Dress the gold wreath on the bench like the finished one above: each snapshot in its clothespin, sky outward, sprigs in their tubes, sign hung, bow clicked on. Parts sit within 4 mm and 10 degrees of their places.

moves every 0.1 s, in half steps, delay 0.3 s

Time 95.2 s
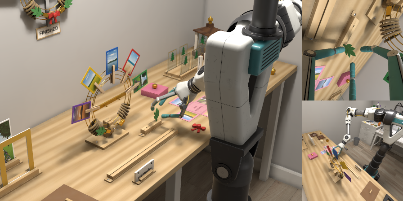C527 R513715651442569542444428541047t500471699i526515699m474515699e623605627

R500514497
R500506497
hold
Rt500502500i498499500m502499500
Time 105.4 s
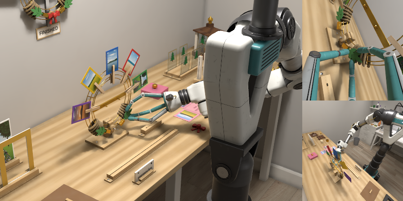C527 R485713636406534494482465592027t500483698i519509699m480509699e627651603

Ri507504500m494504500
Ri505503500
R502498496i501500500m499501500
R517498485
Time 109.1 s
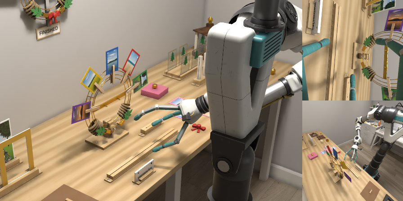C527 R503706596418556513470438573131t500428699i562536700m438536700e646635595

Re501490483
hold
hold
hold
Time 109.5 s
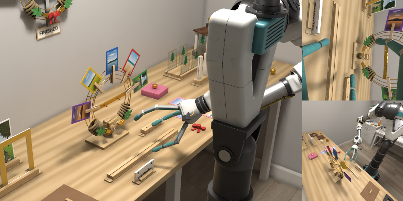C527 R503706596418556513470438573131t500428699i562536700m438536700e646633590

hold
R504502480505502496500
R508508461512502492500
R514516434521502487500
R517522416527500482500
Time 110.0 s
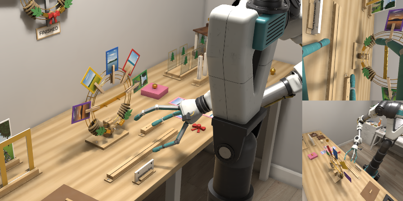C527 R503706596418556513470438573131t500428699i562536700m438536700e646632589

R516528403533500477500
R511532400537502475500
R502534400539502474500e468576419
R493534405539502474500e459580411
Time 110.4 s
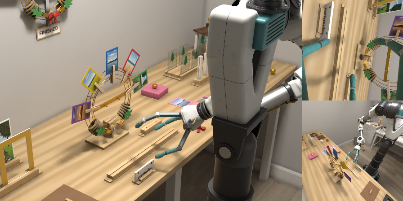C527 R506709587422559519466434567131t500428699i562536700m438536700e646636585

R487530416534500475500
R482528431531500478500
R483522451522500483500
R487516467516502488500
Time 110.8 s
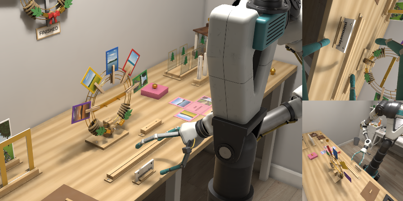C527 R508715572431564534457426552131t500428699i563536700m438536700e641648572

R491508481
R495502491505500496500
hold
hold
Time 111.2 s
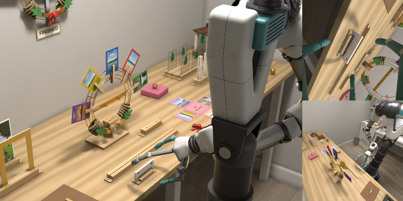C527 R506719563438565544449424540131t500428699i563536700m438536700e634657560

hold
R500518500500498503500
R498536501
R500556503500496503500e496498514
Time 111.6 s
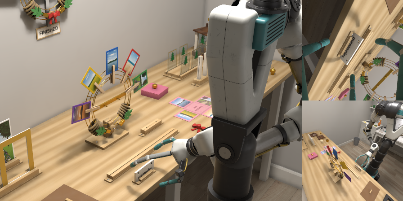C527 R505720562439565545448424539131t500428699i563536700m438536700e633659558

R498562501e492502512
R500558500e491504508
R499548498e491506502
R499530498
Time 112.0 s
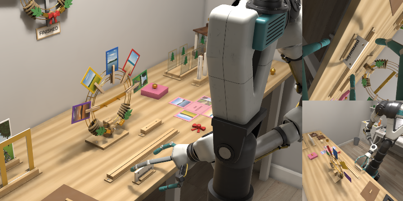C527 R505726563438564544448423538131t500428699i563536700m438536700e632659558

R499514498500500500500
hold
Rt500503500i498499500m502499500
Rt500509500i493496500m506497500
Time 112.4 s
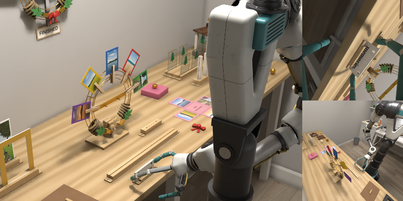C527 R505734563437564544448423538131t500428699i563536700m438536700e631660559

Rt500505500i496498500m509495500
Rt500505500i496498500m504498500
Rt500503500i496498500m503498500
Rt500505500i494496500m504498500
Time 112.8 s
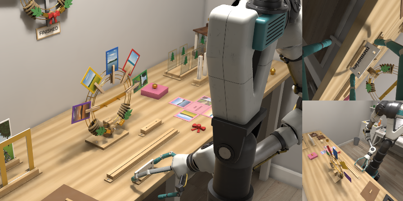C527 R505734563437564544448423538121t500434699i558533700m442534700e630660559

Rt500510500i487493500m511493500
Rt500514500i481490500m518490500
Rt500497500i498500500m501501500
Ri499502500
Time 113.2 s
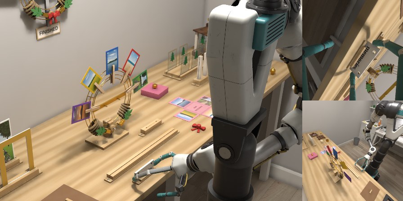C527 R505734563437564544448423538112t500439699i555531699m445531700e630660559

hold
hold
Ri497500500m503501500
hold
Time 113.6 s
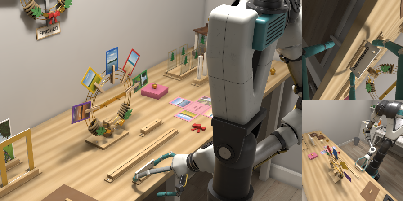C527 R505734563437564544448423538112t500439700i555531699m445531700e630660559

Rm503500500
R499488498i496500500
R499470498m504499500
R503442497i496499501
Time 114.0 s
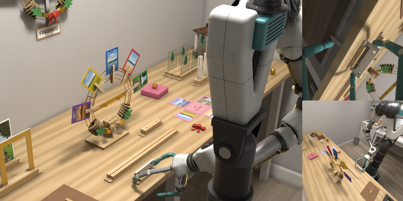C527 R505734563437564544448423538113t500438699i555532699m445532700e630660559

R508414493
R504398507i495499501m504499500e523480517
R491396532i495499500e512484532
R474410568m505498500e495488552
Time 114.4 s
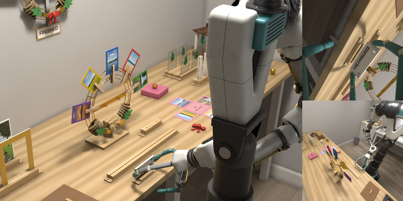C527 R505728563437564544448423538113t500438699i555532700m445532699e632659559

R460436597499502498500i495499500e480494565
R451456614i495499500e468494576
R445466623500502497500m506499500e461494580
R445468625500502497500i494498500e458490582
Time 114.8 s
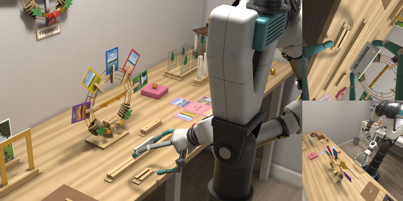C527 R504712569437564544448423538113t500438699i555531700m445531699e634656563

R445468625e456486581
R444470621499502498500m506499500e455484579
R443474617
R441478602499502498500i493499499
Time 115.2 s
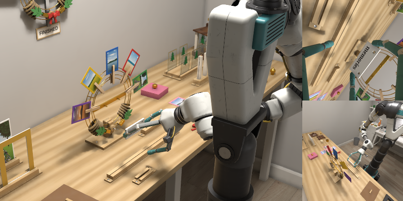C527 R495707590439566544447424539112t500438699i555531700m445531699e628656576

R441482584m507499500
R446488563
R453492544
R468496528
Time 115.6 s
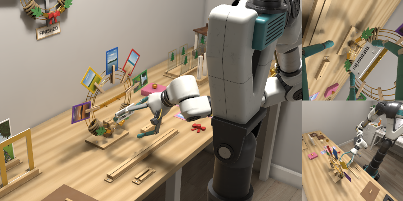C527 R485703609439566544447425540112t500438699i554531699m445531699e619654588

Ri493500501
Rm508499501
hold
Ri492499501
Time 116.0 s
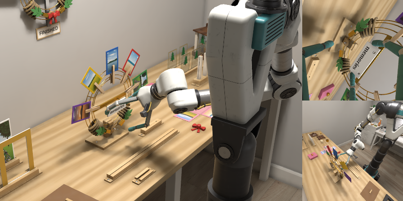C527 R478702617440567544447425540112t500438699i554531699m445531699e612655592

Rm508499500
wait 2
R502496496i491498500
Rm508499500
hold
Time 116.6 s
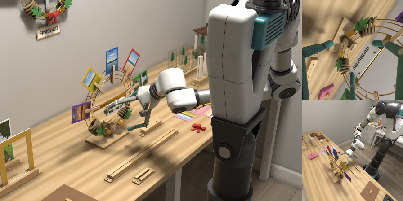C527 R478702617440567544447425540112t500438699i555532700m446531700e611655592

Ri491498500
Rm509500500
Ri490498500
hold
Rm509499500
R499496498497498497500
R494494502496496495500m510498500
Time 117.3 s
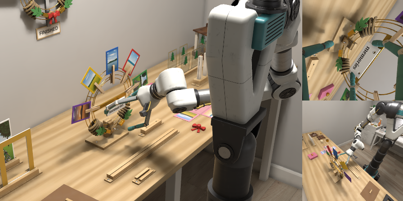C527 R478702617440567544447425540112t500438699i554531700m446532700e611655592

R490494506
R487496509497498497500e489490521
R485496510e488494516
R485496510i490498500e488496513
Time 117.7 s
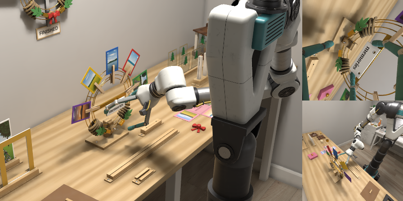C527 R477702618440568542445427541112t500438699i554531700m446532700e611654593

R487498506e491498508
R490500504m511498500
Ri489498500
R499500498
